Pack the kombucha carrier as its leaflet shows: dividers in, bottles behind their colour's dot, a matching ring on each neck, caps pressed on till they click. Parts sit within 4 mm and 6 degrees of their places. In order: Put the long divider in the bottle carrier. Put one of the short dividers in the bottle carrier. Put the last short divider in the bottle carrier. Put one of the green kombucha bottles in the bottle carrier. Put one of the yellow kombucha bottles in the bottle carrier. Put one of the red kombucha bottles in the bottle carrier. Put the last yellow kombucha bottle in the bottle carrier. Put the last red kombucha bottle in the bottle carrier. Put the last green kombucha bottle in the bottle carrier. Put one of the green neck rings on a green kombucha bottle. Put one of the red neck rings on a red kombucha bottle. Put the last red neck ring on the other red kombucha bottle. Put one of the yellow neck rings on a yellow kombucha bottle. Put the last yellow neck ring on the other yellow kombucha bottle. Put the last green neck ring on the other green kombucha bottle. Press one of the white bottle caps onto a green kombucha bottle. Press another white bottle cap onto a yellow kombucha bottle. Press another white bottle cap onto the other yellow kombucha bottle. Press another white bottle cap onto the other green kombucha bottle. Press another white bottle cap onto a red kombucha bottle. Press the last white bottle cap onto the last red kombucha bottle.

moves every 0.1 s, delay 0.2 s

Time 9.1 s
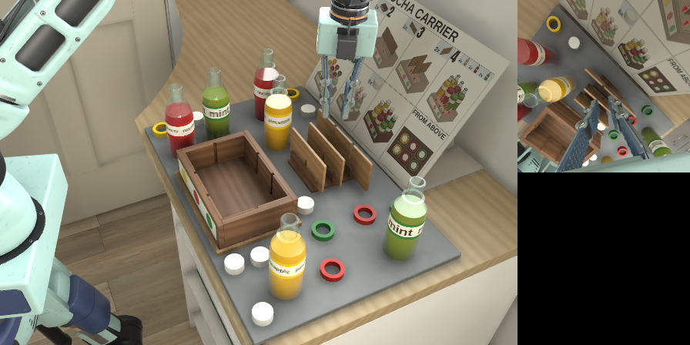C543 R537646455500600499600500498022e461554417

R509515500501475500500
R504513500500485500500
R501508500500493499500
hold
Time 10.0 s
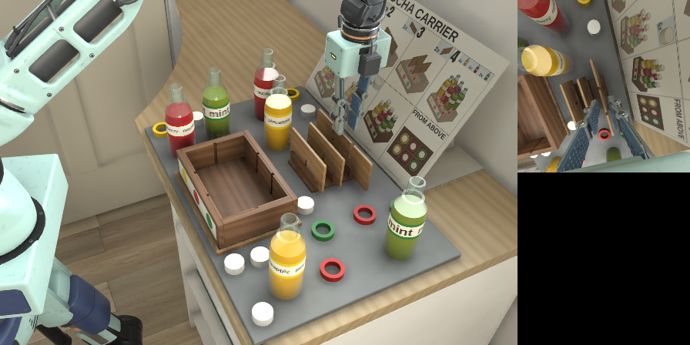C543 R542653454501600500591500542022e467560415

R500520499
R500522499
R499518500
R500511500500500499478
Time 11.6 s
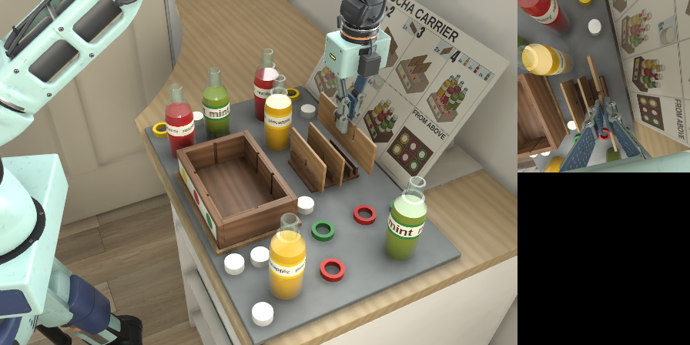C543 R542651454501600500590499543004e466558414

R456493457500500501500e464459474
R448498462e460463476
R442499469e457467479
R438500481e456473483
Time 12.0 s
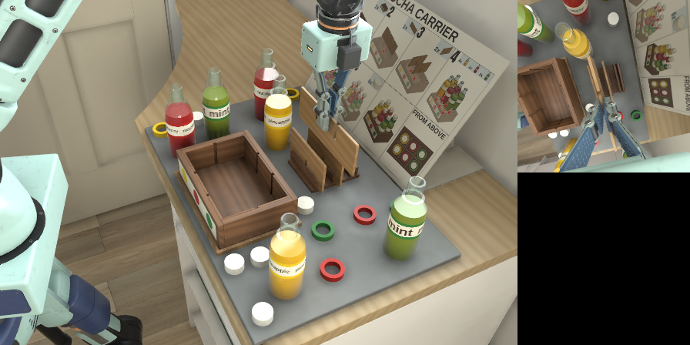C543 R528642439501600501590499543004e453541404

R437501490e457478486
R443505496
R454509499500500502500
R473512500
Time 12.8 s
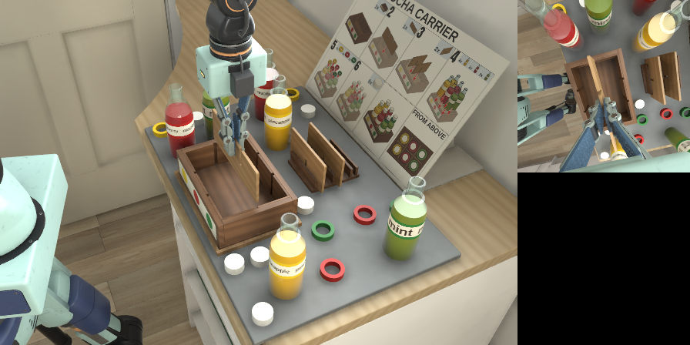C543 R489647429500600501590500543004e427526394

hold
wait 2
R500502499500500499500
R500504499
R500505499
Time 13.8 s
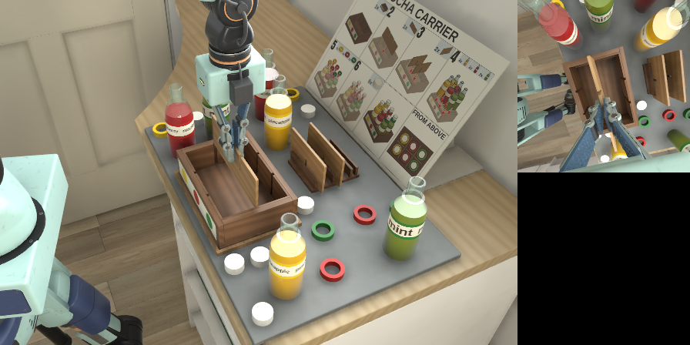C543 R489650429500600501590499543004e428526394

R501503500
hold
hold
hold
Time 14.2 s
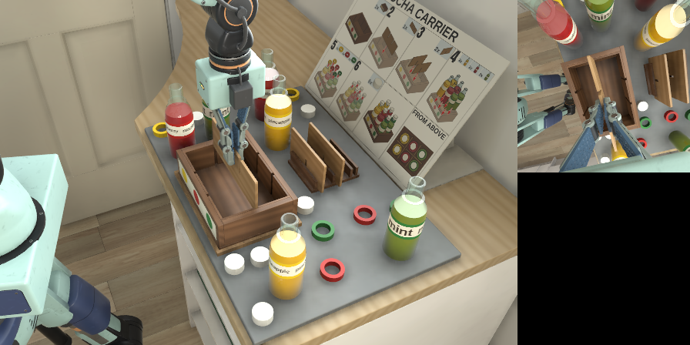C543 R489651429500600501590499543004e429526395

R500506500
R500512500
R500518500
R500520499
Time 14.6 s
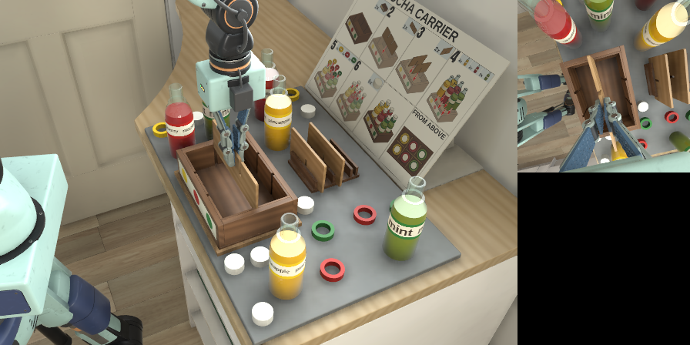C543 R489653429500600501590499543004e429527395

R500518499
R500515499
R500511500
R500508500
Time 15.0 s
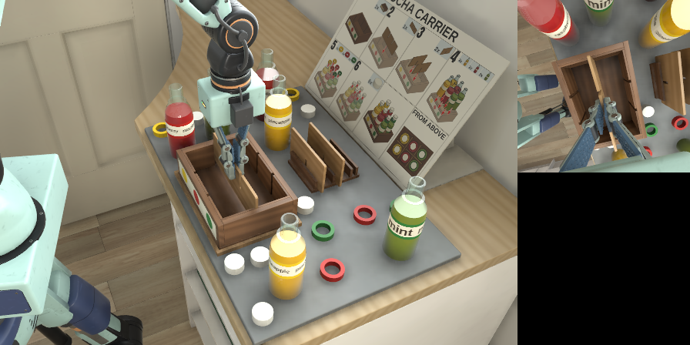C543 R489661429500600501590499543004e434529397

hold
R500502499
hold
hold
R500501499500500500516
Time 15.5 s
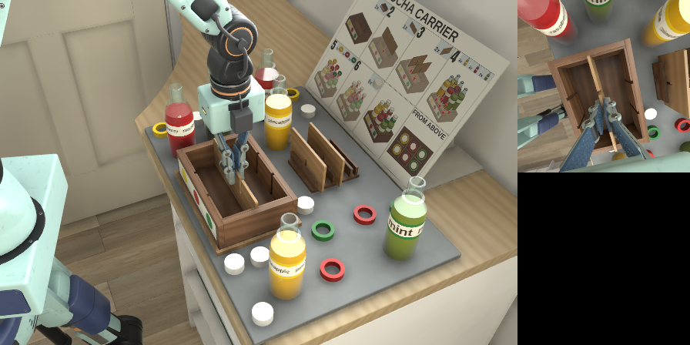C543 R489663429501600501590499543004e436530398

R500500499
hold
hold
hold
hold
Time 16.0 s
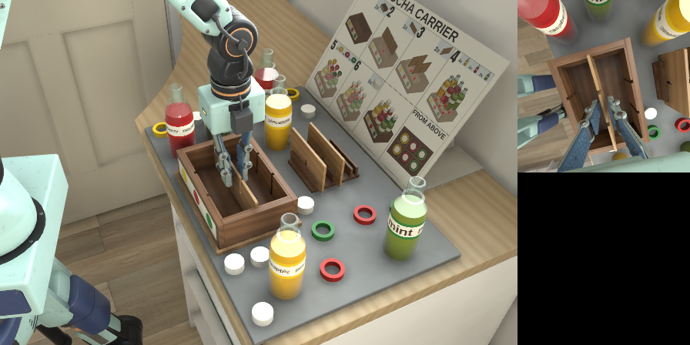C543 R489663428501600501590499543022e436530398

hold
R500493501
R500484501
R501473501
R503467502
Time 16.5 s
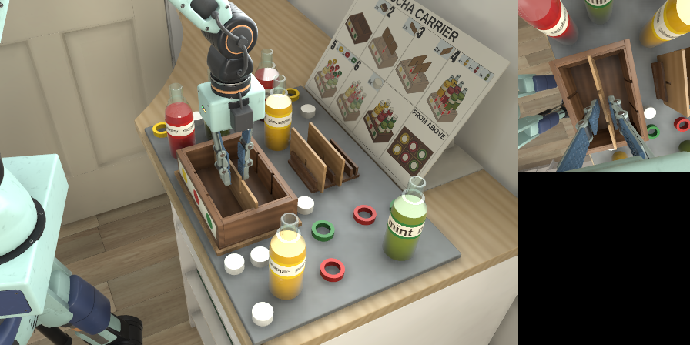C543 R489661429501600501590499543022e435529398

R513469509
R526477517
R538487525
R546493530
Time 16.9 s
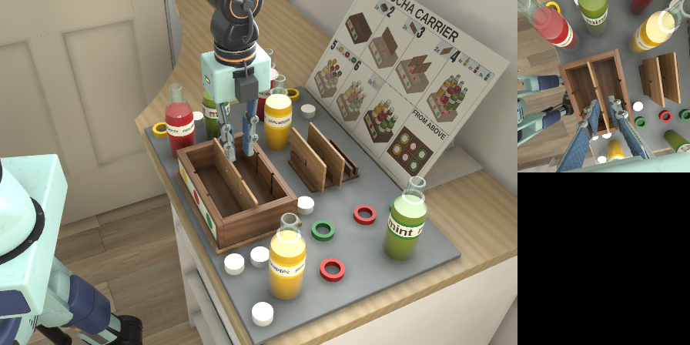C543 R493648431501600501590499543022e430527395

R547499532
R545505530500501500500e535526525
R537512524
R527517518
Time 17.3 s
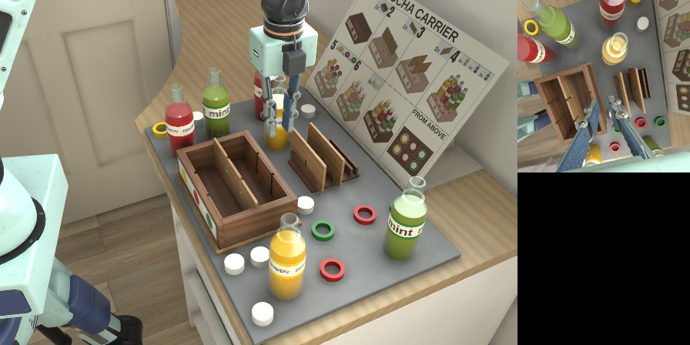C543 R512646444500600500590500543022e443534402

R514517509500500499500
R505513504
R501507501
hold
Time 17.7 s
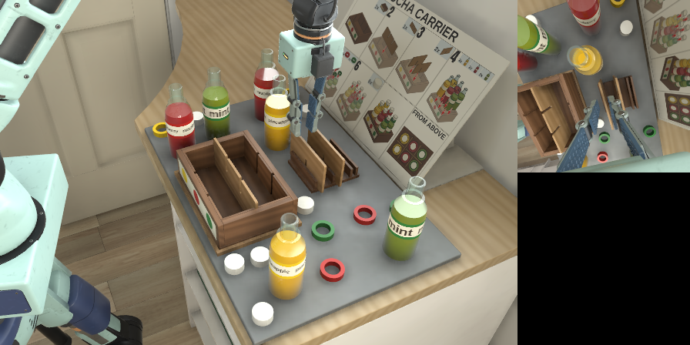C543 R521652451499600499591501542022e453544410

hold
hold
hold
R500506499
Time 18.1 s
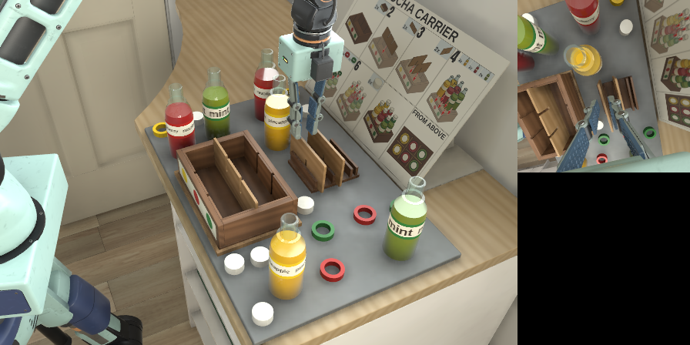C543 R522653451500600500591500542022e454544411

R500513499500499500500
R500521499
R501524499
R500519499
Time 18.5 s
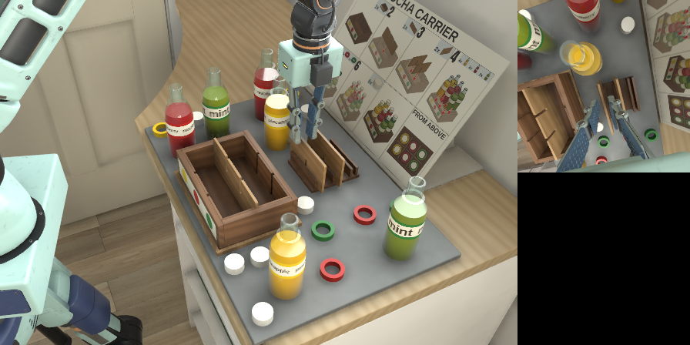C543 R521657450500600500590500543022e455545411

R500512500500500500478
R500506500
hold
hold
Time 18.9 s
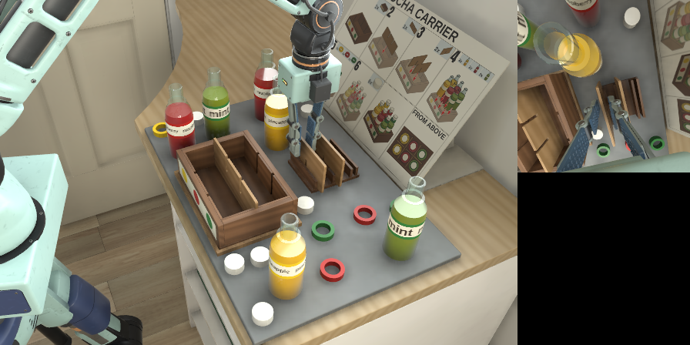C543 R522664450500600500590500543019e457548412

hold
R500500500
hold
hold
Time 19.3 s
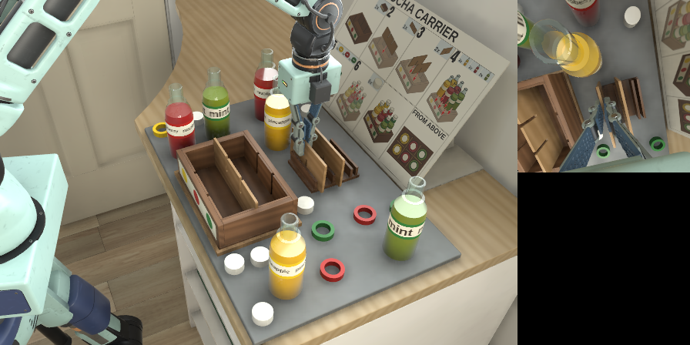C543 R522665450500600500590500543004e458548412

R500492500
R500481500
R500467500
R499458499500503500500
R492461497500514500500
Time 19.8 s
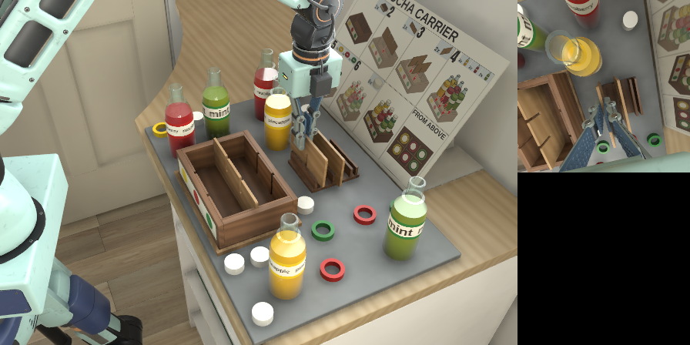C543 R522659450500600500590500543004e456547412

R485470495500526501500
R479480493500532501500
R476487492499534501500
R475492491499535501500
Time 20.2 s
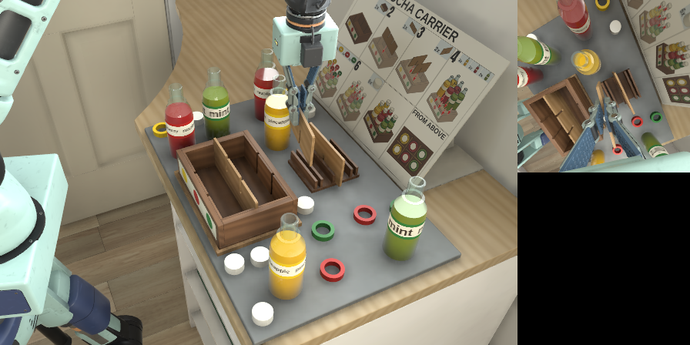C543 R517644449500600501598500518004e449540408

R476495492500535501500
R477496491500534500500
R476497491499535500500
R475498491499535501500
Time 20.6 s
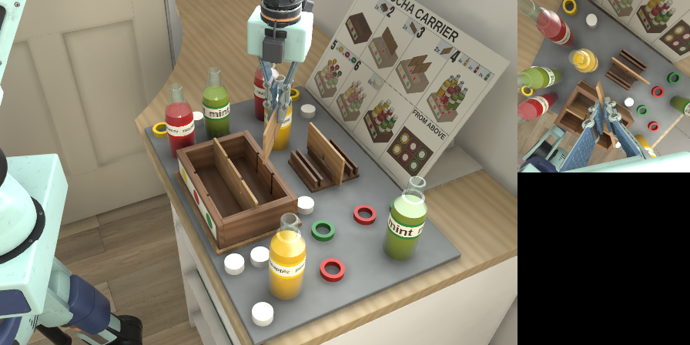C543 R507641445500600501594500467004e439533406

R474499491500534501500
R473502490500533501500
R474505490500530501500
R483509494499521501500
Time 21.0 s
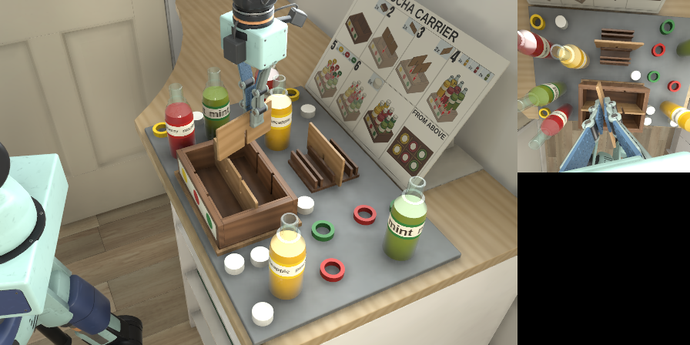C543 R496640441500600501565500424004e430528403

R493510497499511500500
R498508500
hold
R500500500
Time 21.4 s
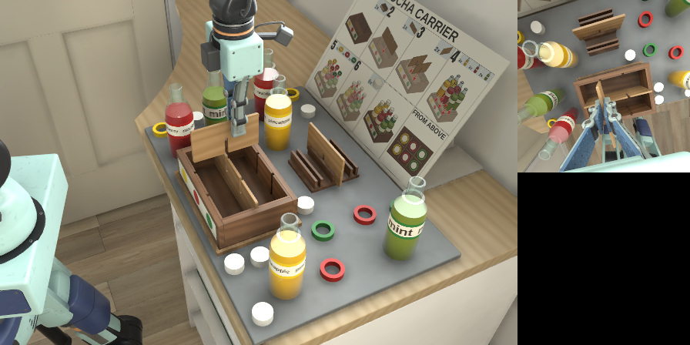C543 R490644438500600500543500410004e425527401

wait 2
R500501500
R500503500
R500504500e500501505
R500505500
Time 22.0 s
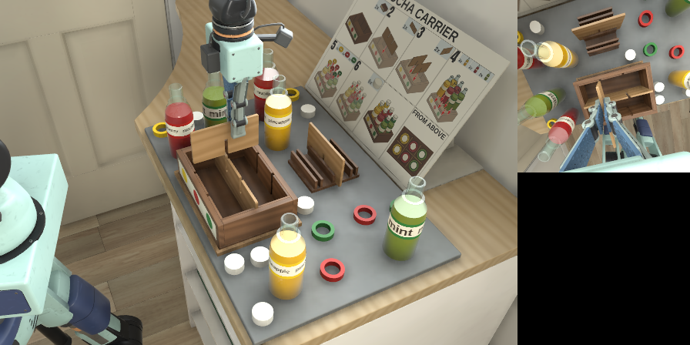C543 R490644438500600500543500410004e425527402

R500505500
R500505500
R500505500
R500505500
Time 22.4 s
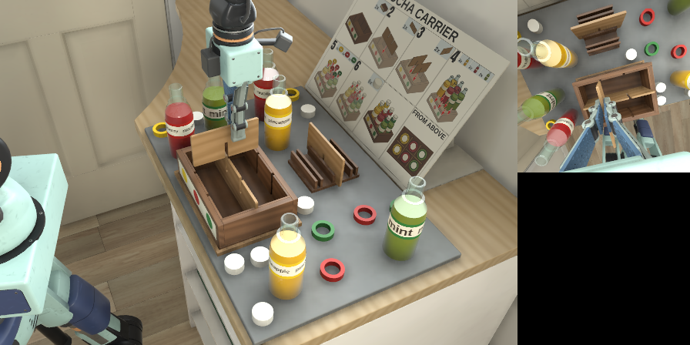C543 R490646438500600500543500410004e426527403

R500505500
R500505500
R500505500
R500505500
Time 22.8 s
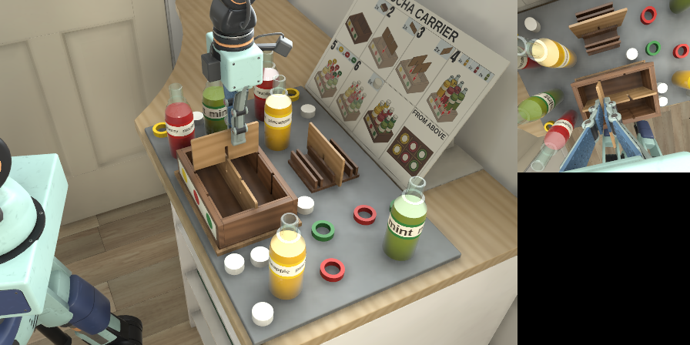C543 R490649438500600500543500410004e427528404

R500505500
R500504500
R500502500
hold
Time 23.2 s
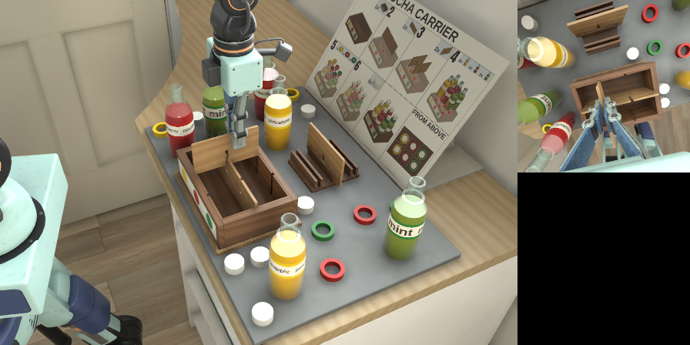C543 R490651438500600500543500410004e428528405

hold
R500506500
R500513500
R499518500
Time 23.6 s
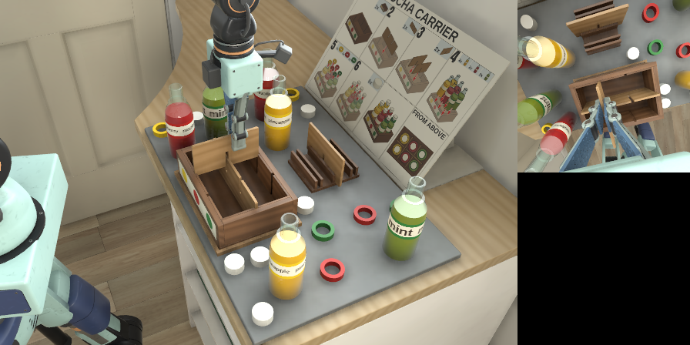C543 R490652438500600500543500410004e428528405

R500519500
R500518500
R500515500
R500511500
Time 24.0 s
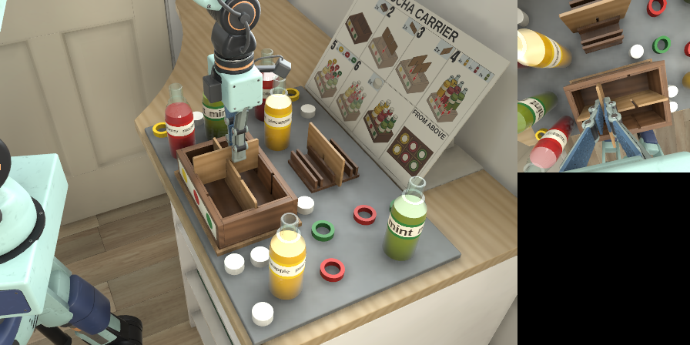C543 R490659438500600500543500410004e431530408

R500507500
R500504500
hold
hold
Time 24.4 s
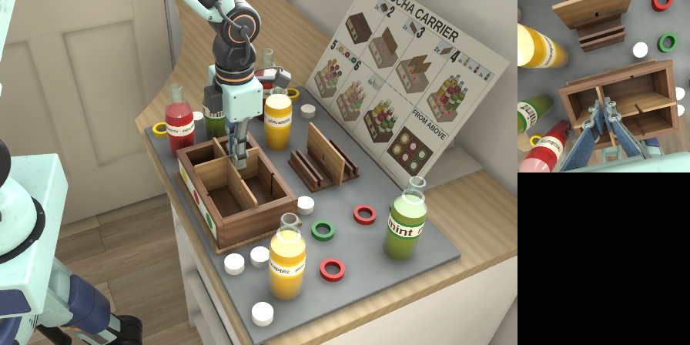C543 R490664438500600500543500410004e434532410

R499501500499500500516
hold
R500500500
hold
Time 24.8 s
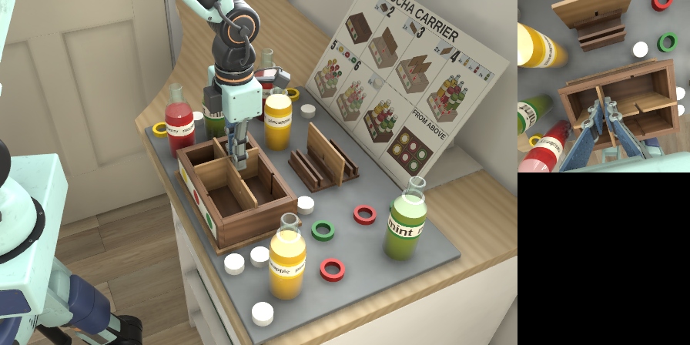C543 R490664438501600500543499410011e434532410

hold
hold
R500492500
R500483500
R501474501500498500500
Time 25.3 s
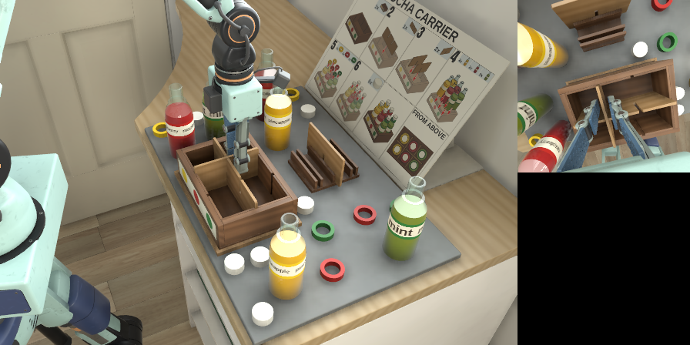C543 R490664438500600499543499410022e434532410

R504470502500495500500
R516475506500485500500
R527484510500474501500
R533492513500468501500
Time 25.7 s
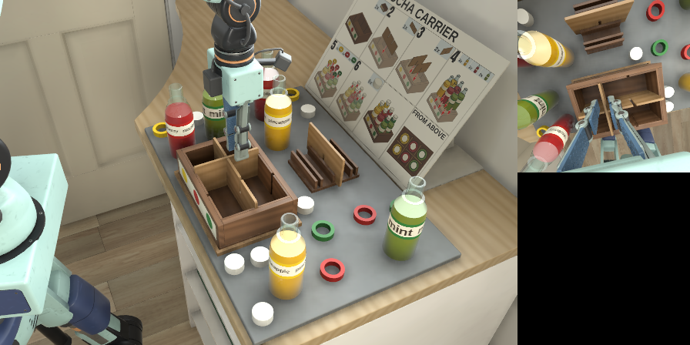C543 R491654439501600500546499411022e429529406

R532496513500466500500
R530498512501465500500
R530499511501465500500
R530500511501465500500
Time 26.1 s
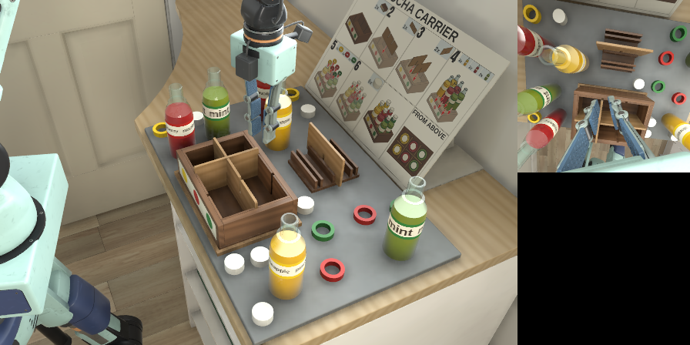C543 R503649444500600499580500439022e437533408

R529499512501465499500
R530500511500465499500e521516505
R531501512500465499500e523520506
R531505513501468500500e525522505
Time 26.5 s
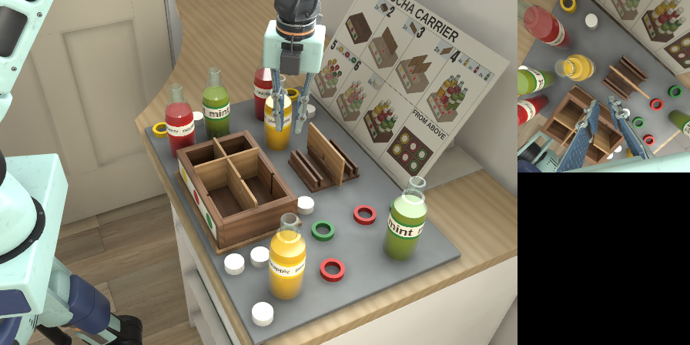C543 R516648449500600500599500488022e448539409

R529509511501472500500
R519511507501481499500
R509512503500491499500
R501506501500497499500
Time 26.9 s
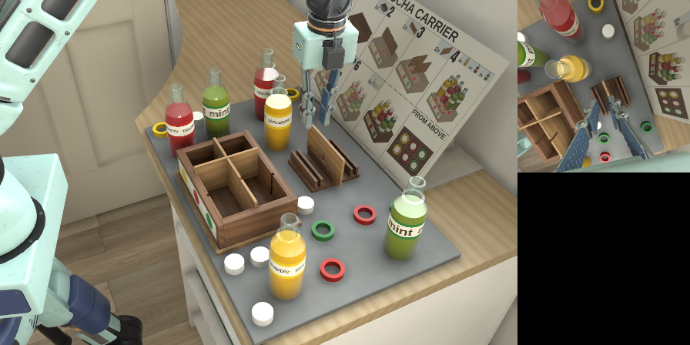C543 R529650454499600500594501535022e458549412

R500502501
hold
hold
hold
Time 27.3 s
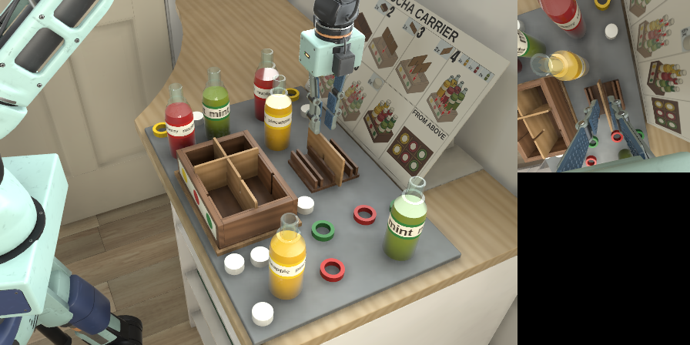C543 R531653455500600500590500543022e461551413

R500506500
R500513500
R500521500500499500500
R500523500
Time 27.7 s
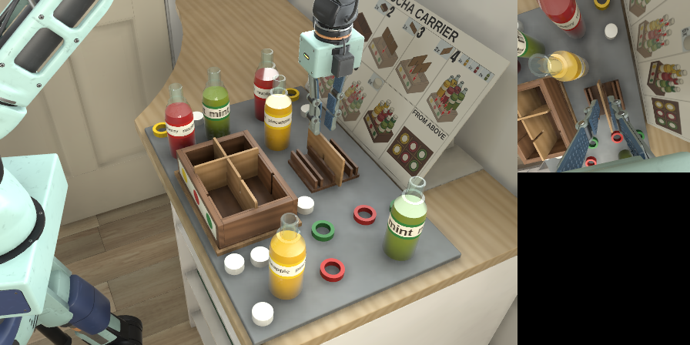C543 R531655455500600500590500543022e461551413

R500519499
R500511500
R500505500
R500502500
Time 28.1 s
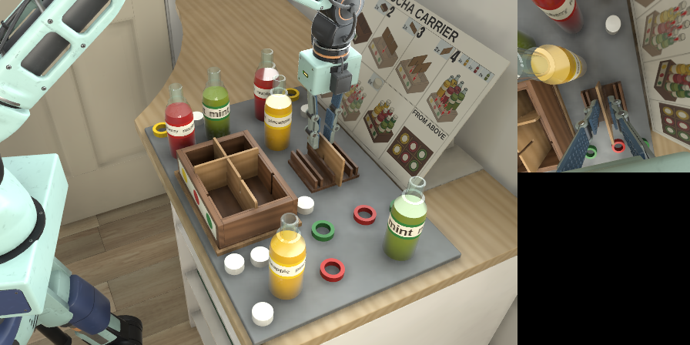C543 R531663455500600500590500543022e463554414

hold
R500500500500500500478
R500500500
hold
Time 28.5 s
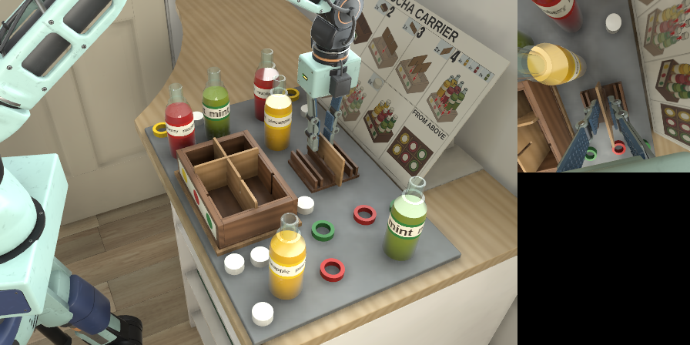C543 R531664455500600500590500543022e463555414

R500501500
hold
hold
hold
